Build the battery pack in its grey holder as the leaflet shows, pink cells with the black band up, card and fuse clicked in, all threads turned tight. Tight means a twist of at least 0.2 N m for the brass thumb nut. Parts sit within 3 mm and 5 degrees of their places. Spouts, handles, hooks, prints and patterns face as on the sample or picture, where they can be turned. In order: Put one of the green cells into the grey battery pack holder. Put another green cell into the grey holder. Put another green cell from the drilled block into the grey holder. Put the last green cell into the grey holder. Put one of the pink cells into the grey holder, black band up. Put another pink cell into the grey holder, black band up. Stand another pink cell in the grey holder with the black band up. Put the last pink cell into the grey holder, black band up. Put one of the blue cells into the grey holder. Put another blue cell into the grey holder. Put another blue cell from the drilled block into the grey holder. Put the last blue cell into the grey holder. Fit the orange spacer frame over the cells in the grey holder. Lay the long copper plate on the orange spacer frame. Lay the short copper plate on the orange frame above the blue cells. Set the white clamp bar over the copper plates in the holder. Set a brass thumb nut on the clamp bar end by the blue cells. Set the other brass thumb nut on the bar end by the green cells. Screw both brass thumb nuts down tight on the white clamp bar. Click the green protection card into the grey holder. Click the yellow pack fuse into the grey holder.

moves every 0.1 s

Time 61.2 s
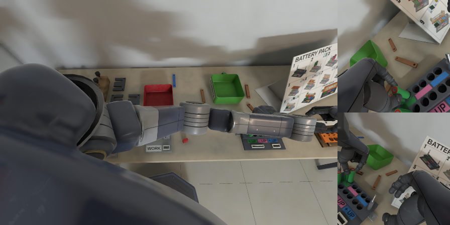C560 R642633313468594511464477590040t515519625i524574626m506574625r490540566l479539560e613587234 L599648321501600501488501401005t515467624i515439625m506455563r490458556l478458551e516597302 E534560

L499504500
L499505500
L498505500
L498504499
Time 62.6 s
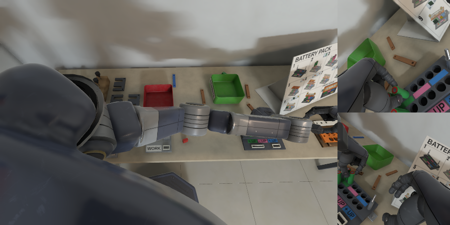C560 R642633313468594511464477590040t515519625i524574626m506574625r490540566l479539560e613586234 L599651321501600501488501401008t515469624i515437626m506455563r490458556l478458551e516598301 E534560

L498477499
L497463501i500499500m500500502r500500502l500501501
L495455504t500501500m500502504l500501502
L487458512m500500506r500502506l501502505
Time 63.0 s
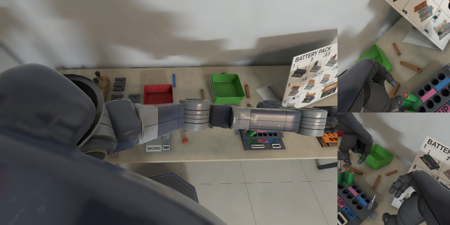C560 R642633313468594512464477590040t515519625i524574626m506574625r490540566l479539560e613587234 L599639322501600501488501401011t515471624i515435626m506455564r490458557l478458551e516595304 E534560

L477466522m500500505r500501504l501501503e487498523
L469474530m500500504l501502505e479503527
L465480535m500500502r500500502l500501504e475506525
L464483537500499500500m500500502e474506523
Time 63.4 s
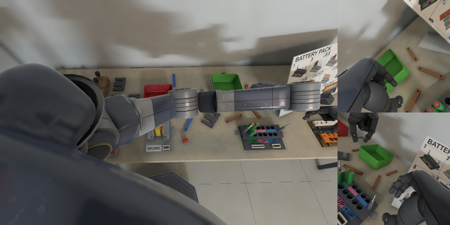C560 R641633313468594511464477590040t515519625i524574626m506574625r490540566l479539560e613587234 L587624334501600501488501401011t515471624i515435626m507456570r490459562l478461557e507596315 E534560

L463483537m500500502r500500502
L463483536m500500502r500500502l501500501
L464483536i499500500m500500502r500500502l501500501
L464483537m500500502
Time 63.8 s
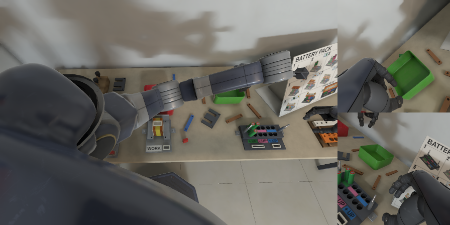C560 R642633313468594512464477590040t515519625i524574626m506574625r490540566l479539560e613586233 L571617351501600501489501401011t515471624i515435626m507456572r490459565l479461559e496599323 E534560

L463483537500499500500r500500502
L462484536m500500502e475497516
L462484535e475496515
L461484534500499500500e476497512
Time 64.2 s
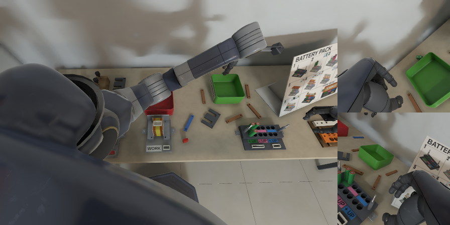C560 R642633312468594511464477590040t515519625i524574626m506574625r490540566l479539560e613586233 L555610367501600501490501401011t515471624i515435626m507456574r490459566l479461560e484598330 E534560

L459485532e476497510
L458486531500499500500e475497509
L457487531500498500500e476497508
L456488529500498500500e476498507
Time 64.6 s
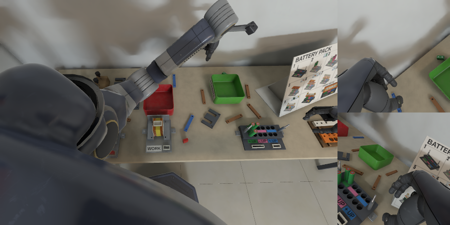C560 R642633312468594512464477590040t515519625i524574626m506574625r490540566l479539560e613586233 L537604381501600500492501400011t515471624i515435626m507456575r490459566l479461560e473598334 E534560

L455489528501498500500e476498506
L453490526501498500500e476498504
L452490524500498500500e476497503
L451491522500497500500
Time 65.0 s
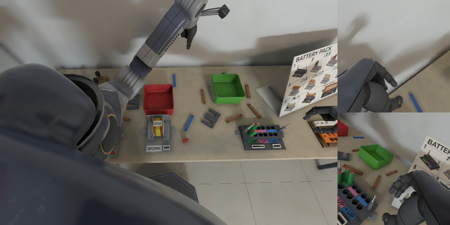C560 R642632312468594511464477590040t515519625i524574626m506574625r490540566l479539560e614586233 L517599393501600501494501400011t515471624i515435626m507456575r490459566l479461560e462597335 E534560

L450493520500497500500
L449495518500497500500
L449496516500496501500t500502500i500498500
L448497513500496501500e476499496
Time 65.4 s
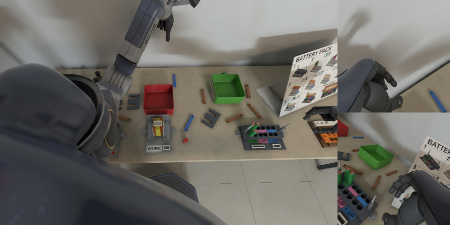C560 R642632312468594511464477590040t515519625i524574626m506574625r490540566l479539560e614586233 L495597402501600501500501400011t515471624i515435626m507456575r490459566l479461560e452597335 E534560

L447498511500496500500e475500494
L446500508500496500500e477502493
L446501506500495500500e478503492
L447503504500495500500
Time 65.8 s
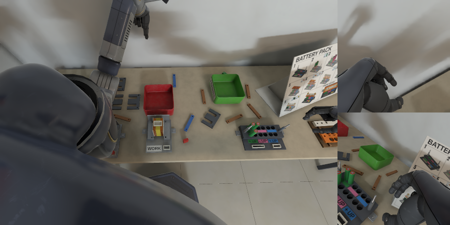C560 R642633312468594511464477590040t515519625i524574626m506574625r490540566l479539560e614586233 L472597406501600501506500400013t515473624i515433626m507456575r490459566l479461560e441598331 E534560

L447504501500495500500
L446505499500495501500
L446506497500495501500
L447507494500495500500
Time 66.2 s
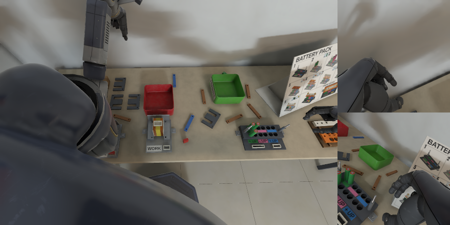C560 R642632312468594511464477590040t515519625i524574626m506574625r490540566l479539560e614586233 L448599407501600500514500401013t515473624i515433626m507456575r490459566l479461560e433600326 E534560

L448508493501495500500
L448509491501494500500e483505484
L448510489500494500500
L449511487500494501500
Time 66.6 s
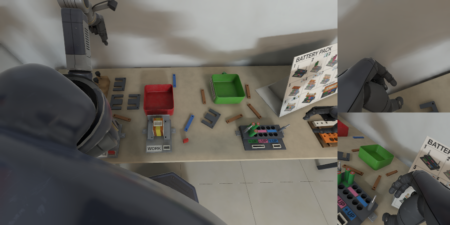C560 R642632313468594511464477590040t515519625i524574626m506574625r490540566l479539560e614586233 L425603404501600501522501402013t515473624i515433626m507456575r490459566l479461560e426603319 E534560

L450512486500494501500
L450512484500494500500
L450513483500494500500
L451514482500494501500
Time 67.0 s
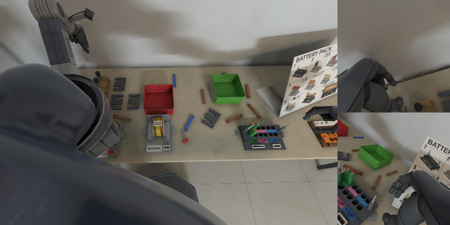C560 R642632313468594511464477590040t515519625i524574626m506574625r490540566l479539560e614586234 L403609397501600501531500405013t515473624i515433626m507456575r490459566l479461560e421605312 E534560

L452514481500494501500
L452514480500494500500e489501485
L452515480500494500500
L452514480500494500500
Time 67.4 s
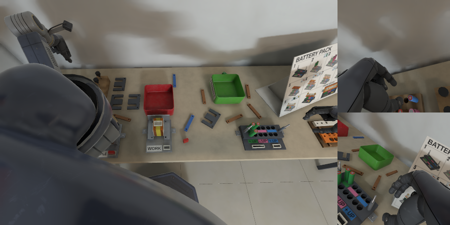C560 R642632313469594511464477590040t515519625i524574626m506574625r490540566l479539560e614586234 L381616389500600501539500408013t515473624i515433626m507456575r490459566l479461560e417606305 E534560

L452514480500494500500
L452514481500494501500
L453514481500494501500
L452514480500494501500
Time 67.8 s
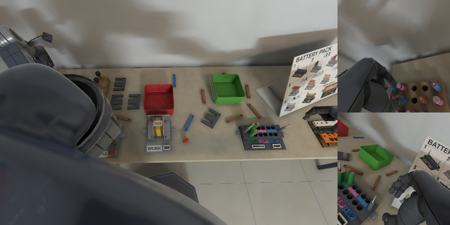C560 R642632313469594511464477590040t515519625i524574626m506574625r490540566l479539560e614586234 L363622382500600500547500412013t515473624i515433626m507456575r490459566l479461560e413604302 E534560

L453515480500494500500
L455516482500494500500
L460519484500495501500
L473528488500497501500
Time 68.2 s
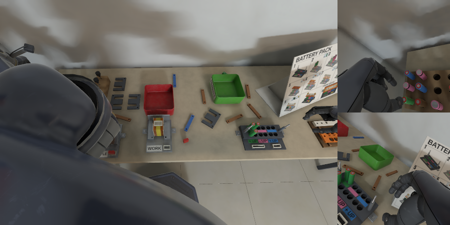C560 R642632313469594511464477590040t515519625i524574626m506574625r490540566l479539560e614586234 L343630375501600500554499416013t515473624i515433626m507456575r490459566l479461560e408599301 E534560

L487534493500498501500
L496530497
L500520499
L501509499
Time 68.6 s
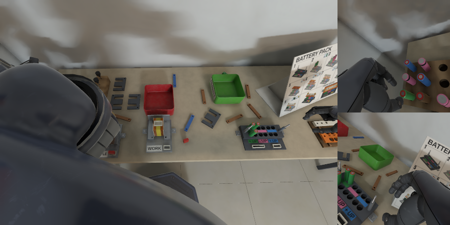C560 R642632313469594511464477590040t515519625i524574626m506574625r490540566l479539560e614586234 L337643372500600499556499417013t515473624i515433626m507456575r490459566l479461560e409601301 E534560

hold
L500499499
hold
L500500499
L501506499
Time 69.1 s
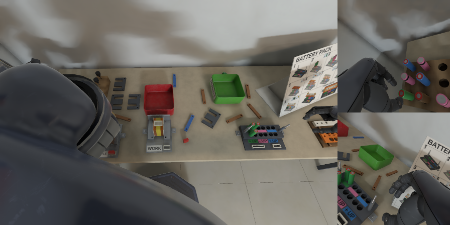C560 R642632313469594511464477590040t515519625i524574626m506574625r490540566l479539560e614586234 L337644373500600500556500417013t515473624i515433626m507456575r490459566l479461560e409601301 E534560

L501513498t500495500i500506500e500502497
L501514498
L501511498501500500500t501495500i501507500
L501507499t500495500i501507500
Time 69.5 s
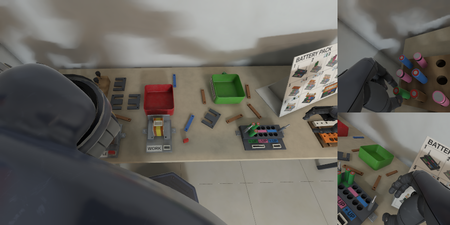C560 R642632313469594511464477590040t515519625i524574626m506574625r490540566l479539560e614586234 L337650372500600500556500417007t515469624i515438626m507456575r490459566l479461560e409602300 E534560

Lt501498499i501504499
L500499499t501493498i501509497m500500498r500500498l500500499
Lt501487496i502513495m500500497r500500497l500500497
Lt501485496i502514495l501500497
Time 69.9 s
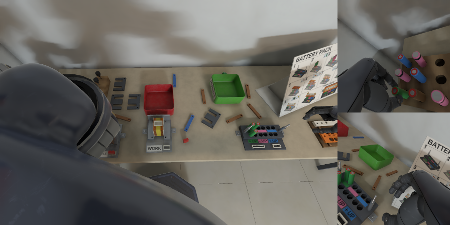C560 R642632313469594511464477590040t515519625i524574626m506574625r490540566l479539560e614586234 L337651372500600500556500417006t515469624i516441626m507456573r490459565l478461559e409602300 E534560

Lt501484495i502514495m500500497r500500497
Lm500500497r500500497l501499498
Lm500500497l501500498
Lt502486496m500500497r500500497l500500498
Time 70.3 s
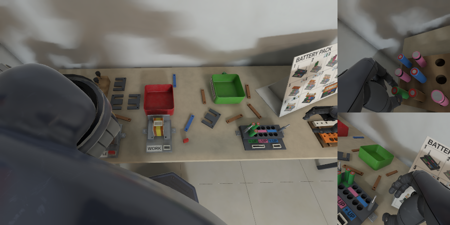C560 R642632313469594511464477590040t515519625i524574626m506574625r490540566l479539560e614586234 L337651372500600500556500417005t515468624i516441626m507456569r490460561l479460555e409602300 E534560

Lm500500497l500500498
hold
Lt502485495m500500497r500499497l500499498
L501499498
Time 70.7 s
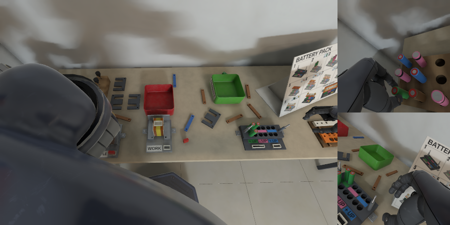C560 R642632313469594511464477590040t515519625i524574626m506574625r490540566l479539560e614586234 L337651372500600500556500417005t515468624i516441626m507456566r490459558l479460553e409602300 E534560

L502499498m500500497l500499498
hold
Lt501486496m500499498r500499499l500499499
hold
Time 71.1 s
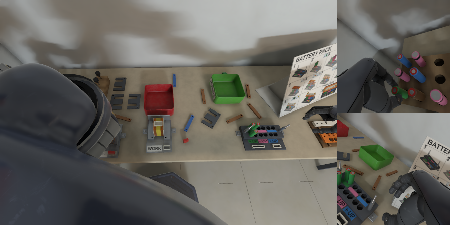C560 R642632313469594511464477590040t515519625i524574626m506574625r490540566l479539560e614586234 L338651372500600500556500417005t515468624i516441626m507455563r490458557l478459551e410603299 E534560

hold
L500488498t502485495r500499499
L500475498
L500461499
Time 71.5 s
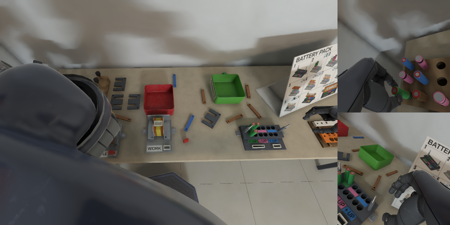C560 R642632313469594511464477590040t515519625i524574626m506574625r490540566l479539560e614586234 L338646372500600500556500417005t515468624i516441626m507455563r490458556l478458551e409602299 E534560

L501452499
L504447501
L509450503500501499500
L521460510500503499500
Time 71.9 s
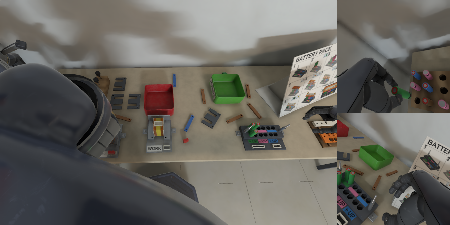C560 R642632313469594511464477590040t515519625i524574626m506574625r490540566l479539560e614586234 L340624373500600500556500417005t515468624i516441626m507455563r490457556l478458551e406598301 E534560

L534472517500505500500
L543484522500506500500e508506506
L546491523500506499500
L548494523500506499500
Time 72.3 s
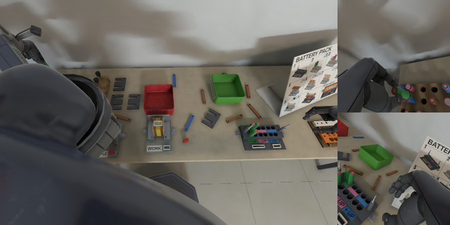C560 R642633313469594511464477590040t515519625i524574626m506574625r490540566l479539560e614586234 L359616383500600500548500412005t515468624i516441626m507455563r490457556l478458551e409600304 E534560

L548494523500506500500
L548495523500506500500
L549495522500507500500
L550495520500507499500
